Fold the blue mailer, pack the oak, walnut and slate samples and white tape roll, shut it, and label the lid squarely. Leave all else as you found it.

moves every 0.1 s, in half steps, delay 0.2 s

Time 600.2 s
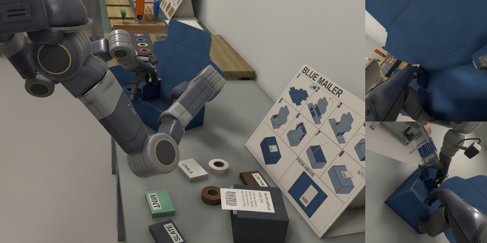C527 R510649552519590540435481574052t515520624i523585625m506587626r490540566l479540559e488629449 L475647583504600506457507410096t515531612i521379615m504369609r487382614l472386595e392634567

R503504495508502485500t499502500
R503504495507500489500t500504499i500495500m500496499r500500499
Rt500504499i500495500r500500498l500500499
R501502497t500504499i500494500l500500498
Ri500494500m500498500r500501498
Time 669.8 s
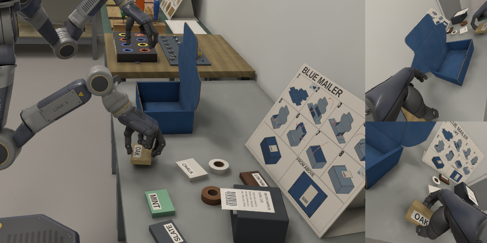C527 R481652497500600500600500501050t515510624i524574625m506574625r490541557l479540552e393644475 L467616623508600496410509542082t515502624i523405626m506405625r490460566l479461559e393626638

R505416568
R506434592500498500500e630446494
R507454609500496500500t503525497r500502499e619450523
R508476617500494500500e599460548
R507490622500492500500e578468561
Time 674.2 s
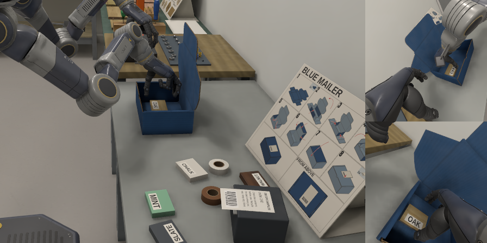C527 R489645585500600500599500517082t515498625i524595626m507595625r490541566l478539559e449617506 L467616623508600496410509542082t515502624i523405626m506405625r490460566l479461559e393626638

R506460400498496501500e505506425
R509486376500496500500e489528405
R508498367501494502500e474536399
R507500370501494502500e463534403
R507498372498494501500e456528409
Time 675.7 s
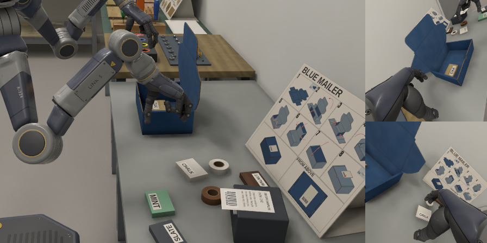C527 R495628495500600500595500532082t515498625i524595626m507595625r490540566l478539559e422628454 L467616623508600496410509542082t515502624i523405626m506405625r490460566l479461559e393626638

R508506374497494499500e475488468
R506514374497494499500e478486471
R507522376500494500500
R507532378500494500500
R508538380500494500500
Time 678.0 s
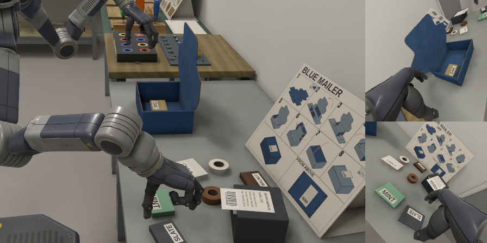C527 R500642422500600500591500542082t515498625i524595626m507595625r490540566l478539559e412618438 L467616623508600496410508542082t515502624i523405626m506405625r490460566l479461559e393626638

R498556501t500504500i500496500m500495500
R496552501t500504500i500496500m500495500
R496542501t500504500i500496500m500495500
R498524501t500504500i500496500m500495500
R498508501t500504500i500495500m500495500
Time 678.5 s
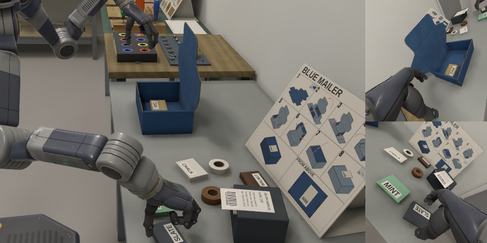C527 R500656423500600500590500543069t515504625i524589626m507587625r490540566l478539559e411623441 L468616622508600496410508542082t515502624i523405626m506405625r490460566l479461559e393626638

Rt500504500i500495500m500495500
Rt500504500i500495500m500495500
Rt500504500i500495500m500495500
Rt500504500i500495500m500495500
Rt500499500i500495500m500501500
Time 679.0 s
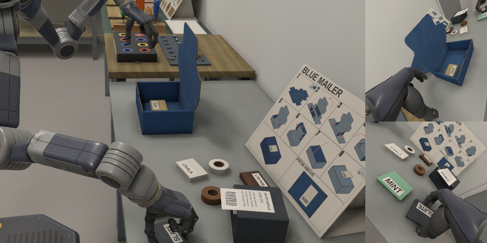C527 R500659423500600500590500543056t515510625i524582626m506580625r490540566l478539559e411624443 L467616623508600496410508542082t515502624i523405626m506405625r490460566l479461559e393626638

Ri500495500m500501500
Rt500506499i500498499m500497499
Rt501517498i499495499m500492498r500500497l501501498
Rt501525496i499491498m499488497
Rt501524496i499489498r500500497l501501497
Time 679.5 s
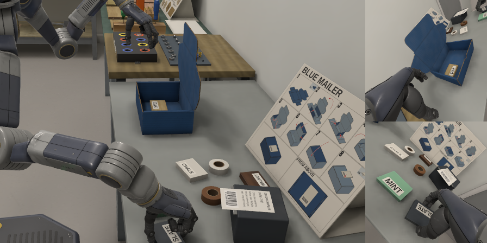C527 R500659423500600500590500543054t515509625i524577626m506579625r490540566l478539559e411624443 L467616623508600496410508542082t515502624i523405626m506405625r490460566l479461559e393626638

Rt501524496i499487498m500487497r500500497
Rm500487497r500500497l500500498
R498492501r500500497l500500498
R498470501t502525496r500500497l500500498
R499444503e503480482
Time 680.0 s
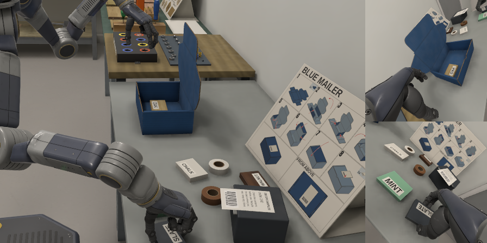C527 R500659423500600500590500543050t515512624i524577625m507577625r490540561l479540555e411624442 L468616623508600496410508542082t515502624i523405626m506405625r490460566l479461559e393626638

R497424511r500501497l500501498
R495414525
R497416556
R494424588r499501499l500501498
R492438607
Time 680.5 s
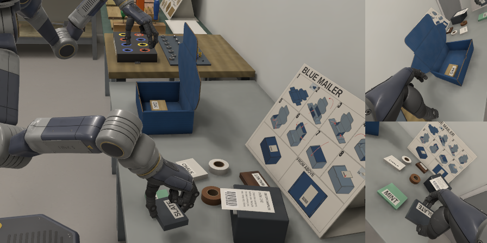C527 R500642426500600500590500543050t515512624i524577625m506576625r490541557l478541552e412620439 L467616622508600496410508542082t515502624i523405626m506405625r490460566l479461559e393626638

R491452616500502500500e509512514
R493472622500506500500r500502499e509516520
R491486624503508501500e511520528
R491494624503508501500e517522532
R491498624500508500500e521520533
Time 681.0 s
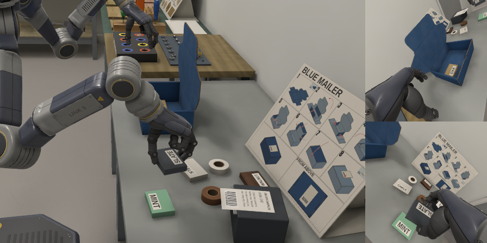C527 R498629457500600499591500541050t515512624i524577625m506576625r490543556l478542551e413623443 L467616623507600496410508542082t515502624i523405626m506405625r490460566l479461559e393626638

R492500626500508500500e525514532
R492500626502508499500e533508531
R491500624502508499500e541504535
R491498624500510500500e548498537
R492498626500510500500e555492541
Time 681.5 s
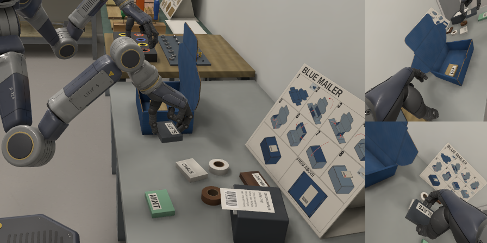C527 R497629491500600500594500534050t515512624i524577625m506576625r490543556l478542550e419627451 L467616623508600496410508542082t515502624i523405626m506405625r490460566l479461559e393626638

R492498626502508499500e559490548
R491498624502508499500e561486554
R491500624500508500500e564480562
R491500624500508500500e562476570
R491500624502510499500e557474579
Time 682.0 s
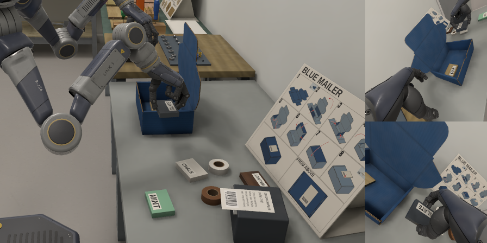C527 R495629525500600500597500526050t515512624i524577625m506576625r490543556l478542550e434625464 L467616623508600496410508542082t515502624i523405626m506405625r490460566l479461559e393626638

R492508618502510499500e545478580
R492524607502506499500e530486574
R493548576500504500500
R494570542
R497584516
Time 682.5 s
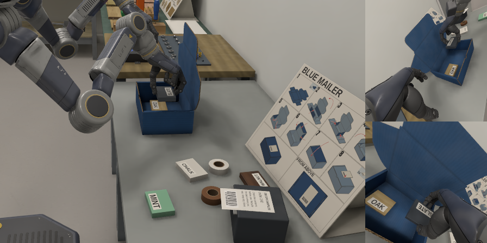C527 R494632554500600500598500519050t515512624i524577625m506576625r490543556l478542550e448620484 L467616623508600496410508542082t515502624i523405626m506405625r490460566l479461559e393626638

R498584501502500499500
R499568496
R499552496e480514490
R499536498
R497526499
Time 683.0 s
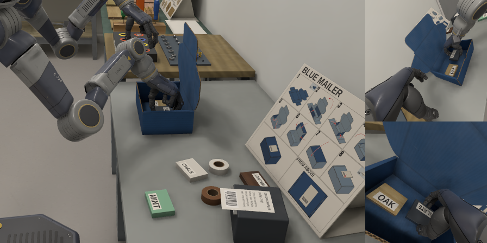C527 R493654560500600500598500518050t515512624i524577625m506576625r490543556l478542550e441627486 L467616623508600496410509542082t515502624i523405626m506405625r490460566l479461559e393626638

R497514499
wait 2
Rt502519498i499491499m500491498
Rt501506500i500497500m500497500
Rt500499500i500501500m500501500
Rt500498500i500502500m500502500
Rt500497500i500503500m500503500
Rt500496500i500504500m500504500
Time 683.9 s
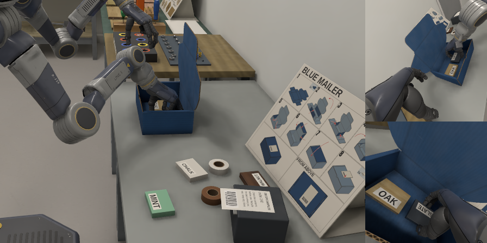C527 R493659560500600500598500518053t515510624i524578625m507578625r490543556l478542550e438629485 L467616623508600496410509542082t515502624i523405626m506405625r490460566l479461559e393626638

Rt500490500i500513500m500513500r500498504l500498504
Rt500490500i500515500m500515500r500499503l500499503
Rr500498507l501498506
Rr500499504l501499503
Rr500500504l500500502
Rr500500502l500500502
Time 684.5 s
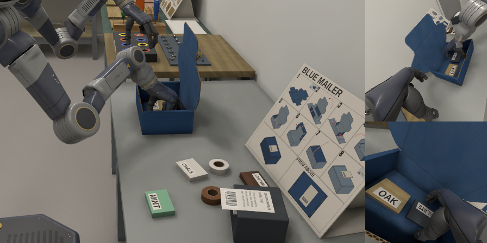C527 R493659560500600500598500518080t515499624i524594625m507593625r490542560l478540554e438629485 L467616623508600496410509542082t515502624i523405626m506405625r490460566l479461559e393626638

R499494498r500500502
R499472498r500500502
R497444499r500500502l500500502
R497418499r500499501
R499402496r500499501l501500501e544460511
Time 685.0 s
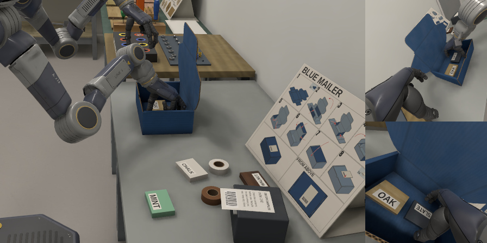C527 R493655560500600500598500518082t515498624i524595625m507595625r490541565l478539558e439628485 L467616623508600496410509542082t515502624i523405626m506405625r490460566l479461559e393626638

R500398487e544456507
R501406470e534462495
R502432434
R503460398500498500500
R506478381
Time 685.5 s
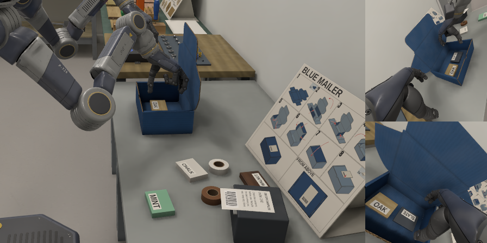C527 R494630556500600500598500518082t515498624i524595625m507595625r490540566l479539559e449619486 L467616623508600496410509542082t515502624i523405626m506405625r490460566l479461559e393626638

R505486377500498500500e459516425
R505490377e455514426
R505490379498498501500e452512436
R508490380e453510444
R512490381500498500500e456506449
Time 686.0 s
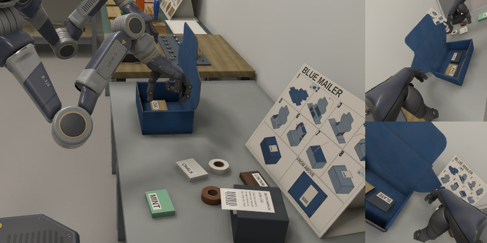C527 R495625523500600500598500519082t515498624i524595625m507595625r490540566l479539559e440623467 L467616623508600496410509542082t515502624i523405626m506405625r490460566l479461559e393626638

R534494390500496500500e471496457
R562500405
R588506428498498501500
R606510449500498500500
R614510463499498498500
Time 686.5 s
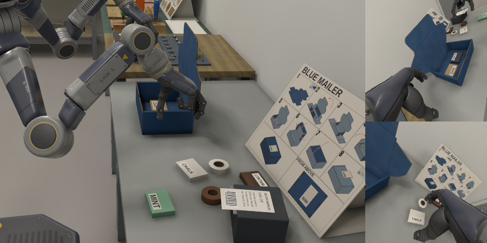C527 R506624494500600500598500522082t515498624i524595625m507595625r490540566l479539559e430623455 L467616623508600496410509542082t515502624i523405626m506405625r490460566l479461559e393626638

R614512468499498498500
R612518469499498498500e554448512
R610528469499498498500
R602546472
R591558475499498498500
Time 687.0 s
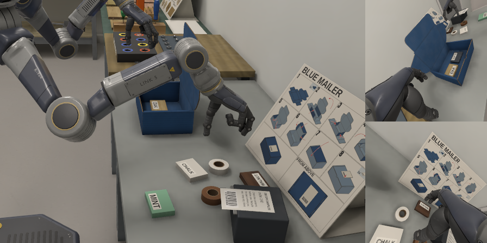C527 R536629484499600500597501524082t515498624i524595625m507595625r490540566l479539559e443611455 L467616623508600496410508542082t515502624i523405626m506405625r490460566l479461559e393626638

R570554482
R547542489
R522522497
R504506501
hold
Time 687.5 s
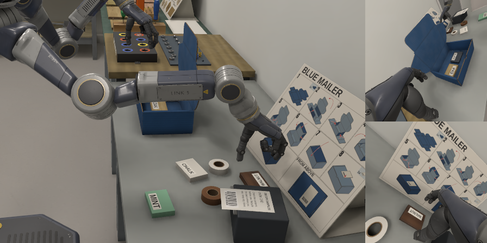C527 R556642478499600500597501525082t515498624i524595625m507595625r490540566l479539559e454600464 L468616623508600496410508542082t515502624i523405626m506405625r490460566l479461559e393626638

hold
R501522502t500505500i499496500m500496500
R503546501i499495500m500495500
R501556502t500505500i500495500m500495500
R500554500t500505500i500495500m500495500
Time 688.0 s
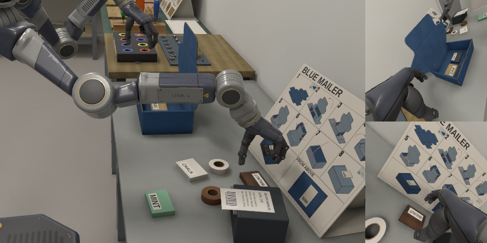C527 R557645478500600500597500525078t515500624i524593625m507593625r490540566l479539559e455600466 L467616623508600496410509542082t515502624i523405626m506405625r490460566l479461559e393626638

R498550501t500505500i500495500m500495500
R496544501t500505500i500495500m500495500
R496526501t500505500i500495500m500495500
Rt500505500i500495500m500495500
Rt500504500i500495500m500495500
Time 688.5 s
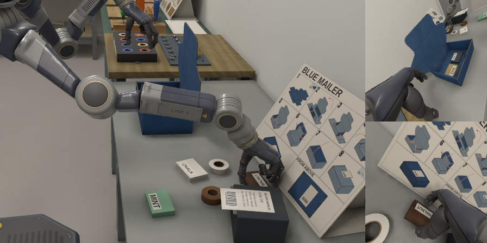C527 R557659478499600500597501525063t515508624i524585625m507585625r490540566l479539559e455603470 L467616623508600496410508542082t515502624i523405626m506405625r490460566l479461559e393626638

R497496499t500504500i500495500m500495500
Rt500504500i500495500m500495500
Rt499500500i500499500m500498500
Rt500509499i500497499m500497499r500500499
Rt501518498i499493499m500493498r500500497l500500497
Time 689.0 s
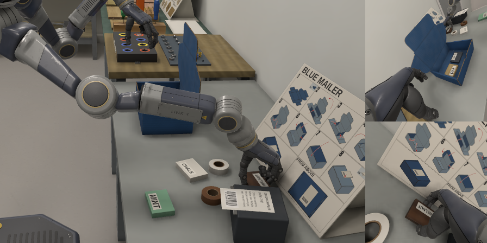C527 R557659478500600500597500525053t515511624i524579625m507579626r490540566l479539559e455603470 L467616623508600496410508542082t515502624i523405626m506405625r490460566l479461559e393626638

Rt502525496i499489499m499490497
Rm499489497r500500497
Rt502524496i499487498m499487497r500500497l501501498
Rl501501498
Rt501524496r500500497l501501498
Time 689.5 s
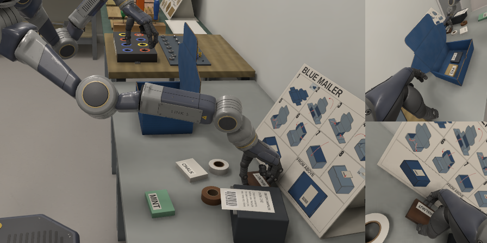C527 R557659478500600500597500525050t515514624i523578625m506578625r490540563l479539556e455603470 L467616623508600496410508542082t515502624i523405626m506405625r490460566l479461559e393626638

Rm500488497r500500497l500500498
R496492501
R496470501r500501497l500500498
R496446501
R492424502
R482412504r499501499l500501499e495486472
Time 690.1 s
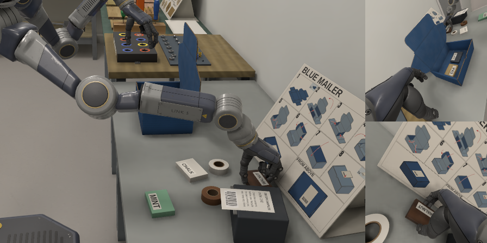C527 R557658478500600500597500525050t515513624i523578625m506578625r490540559l479540553e455603469 L468616623508600496410508542082t515502624i523405626m506405625r490460566l479461559e393626638

R461406510e483498461
R438408518e472514459
R412432526r500502499e458536461
R394460530e449548466
R384482533
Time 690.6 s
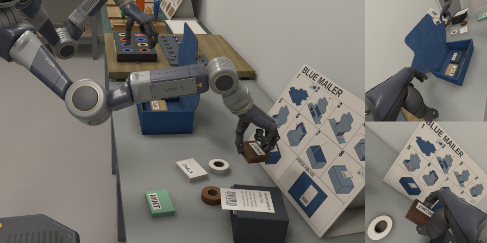C527 R550634480500600500597500525050t515513624i523578625m506578625r490542557l478541552e451604460 L468616623507600496410508542082t515502624i523405626m506405625r490460566l479461559e393626638

R381492536
R379496536
R378498539
R384498550e451544505
R394498563e466534511
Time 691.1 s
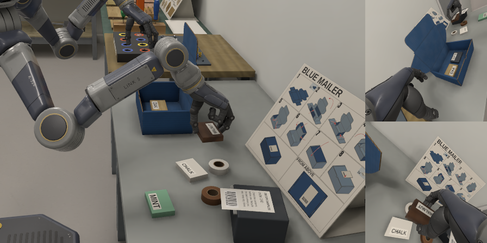C527 R520628489501600499597499525050t515513624i523578625m506578625r490543556l478542551e435619454 L467616623507600496410508542082t515502624i523405626m506405625r490460566l479461559e393626638

R422500586501500502500e493520525
R451502608501502502500e524506536
R471504620501502502500
R483502623501502502500 L498500501
R487500624501504502500
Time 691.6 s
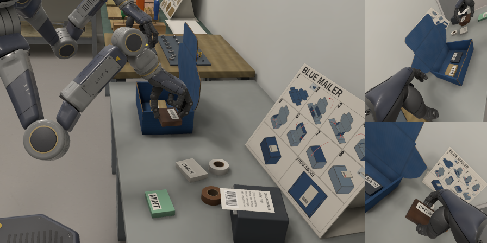C527 R496628509501600500597499524050t515513624i523578625m506578625r490543556l478542551e429627459 L467616623508600496410508542082t515502624i523405626m506405625r490460566l479461559e393626638

R487500624e559476567
R487500624500502500500e555474573
R486502622500504500500e549472581
R485502623e540472586
R485500623501502497500e533470590
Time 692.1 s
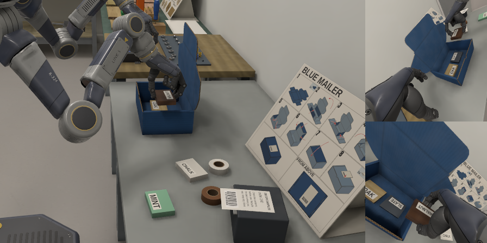C527 R493629543499600499598501522050t515513624i523578625m506578625r490543556l478542551e444622477 L467616623508600496410508542082t515502624i523405626m506405625r490460566l479461559e393626638

R486504622501504497500e523470593
R487510617502504499500e513472593
R490530593e499486570
R492554561e488504542
R495574529e481522512
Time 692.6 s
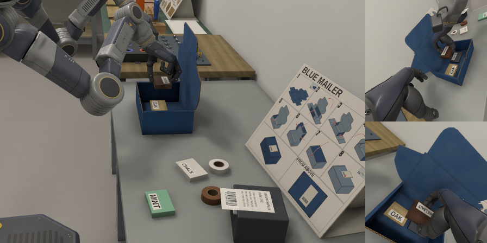C527 R490630576500600499598500518050t515513624i523578625m506578625r490543556l478542551e452613502 L467616623508600496410508542082t515502624i523405626m506405625r490460566l479461559e393626638

R498582507e479532494
R499570498e482528489
R499552496
R499536496
R499528496500502500500
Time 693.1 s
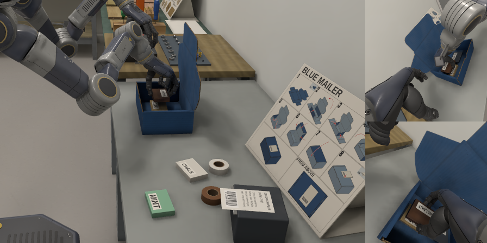C527 R489649585500600500598500518050t515513624i523578625m506578625r490543556l478542551e448618506 L467616623508600496410509542082t515502624i523405626m506405625r490460566l479461559e393626638

R499514498
R497502499
hold
hold
Rt502520497i499491499m500491498
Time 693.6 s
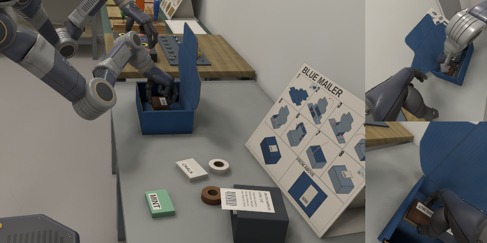C527 R489655585500600500599500517050t515513624i523578625m506578625r490543556l478542551e446620505 L467616623508600496410509542082t515502624i523405626m506405625r490460566l479461559e393626638

Rt501508500i500496500m500497500
Rt500499500i500501500m500501500
Rt500498500i500502500m500502500
Rt500497500i500503500m500503500
Rt500496500i500504500m500504500
Rt500490500i500511500m500511500r500500503l500499503
Rt500488500i500514500m500514500r500497506
Rt500491500r500499504l501497504
Rr500498506l501499504
Rr500499505l501499504
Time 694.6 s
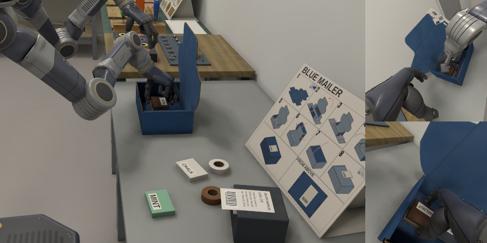C527 R489655585500600500599500517073t515502625i524590626m506590626r490542559l478541554e446621505 L467616623508600496410509542082t515502624i523405626m506405625r490460566l479461559e393626638

Rr500498503
R499496498r500500502l500500502
R499476498
R497450499l500500501
R497422499
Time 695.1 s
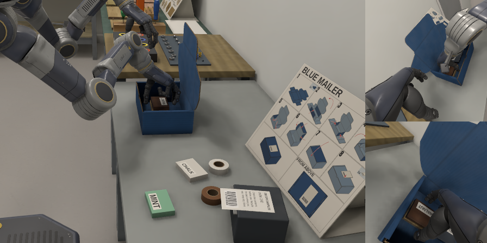C527 R489655585500600500599500517083t515498625i524595625m506595625r490540565l479539559e446621505 L467616623508600496410509542082t515502624i523405626m506405625r490460566l479461559e393626638

R498406494e529460512
R501406477
R503416451500504500500
R505444418500508500500
R510472394500508500500
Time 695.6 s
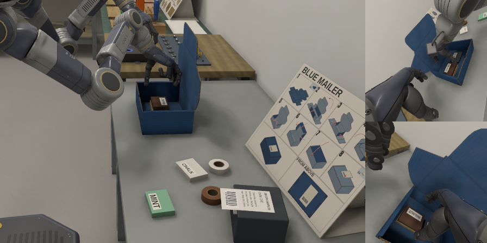C527 R489635584500600500599500517083t515498625i524595625m506595625r490540566l479539559e452613506 L467616623508600496410509542082t515502624i523405626m506405625r490460566l479461559e393626638

R510488381500510500500e491522419
R510492379500510500500e484522417
R510494379498510501500e477522421
R510494379498510501500e472522427
R508492382500510500500e467520429
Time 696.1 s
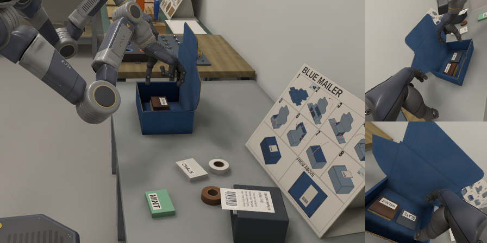C527 R492626556501600500600499509083t515498625i524595625m506595625r490540566l479539559e450617489 L467616623508600496410509542082t515502624i523405626m506405625r490460566l479461559e393626638

R508492382500510500500e464518434
R510492379498510501500e461514437
R510492379498510501500e458512442
R513492383500512500500e460510448
R520496386500512500500e465506457
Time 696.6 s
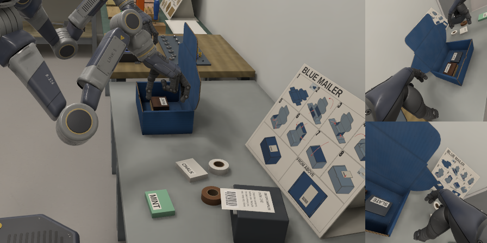C527 R494625524500600500600500499083t515498625i524595625m506595625r490540566l479539559e440623469 L467616623508600496410509542082t515502624i523405626m506405625r490460566l479461559e393626638

R550502406498516501500e486494471
R581510432498522501500e513480488
R601518461500524500500e535472506
R610528484499524498500e546470519
R601546495499522498500e540478525
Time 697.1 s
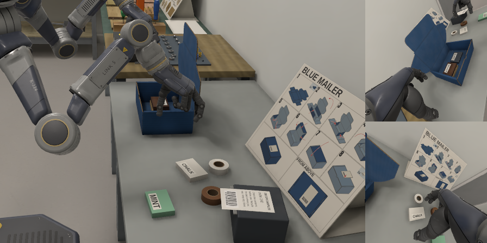C527 R506625497500600500599500485083t515498625i524595625m506595625r490540566l479539559e435622459 L467615623508600496410509542082t515502624i523405626m506405625r490460566l479461559e393626638

R585560498499518498500
R563560499499514498500
R540550502499510496500
R520530502
hold
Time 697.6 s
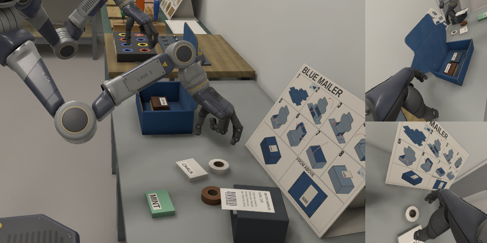C527 R530638494499600500595501468083t515498625i524595625m506595625r490540566l479539559e443618465 L467616623508600496410508542082t515502624i523405626m506405625r490460566l479461559e393626638

R499500503
hold
R498502501t500502500i500497500m500497500
R499520503t500504500i500495500m500495500
R501540502i500495500
